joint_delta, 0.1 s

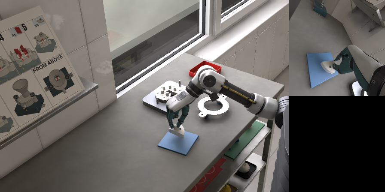R joints 13 3 105 28 -77 -30, 513 -163 65, 14 10 -98, 81 56 18, 0, tips 15 36 124, 16 58 125, 7 44 64, -10 41 57, -22 41 52. Torso joints 448. Base. Camera 272 897 972, 26 -78 -57, -96 -26 -8

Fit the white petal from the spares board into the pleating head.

R497524517450524594500t501510497i501491497m500501499r500501499l500501500 B500500500
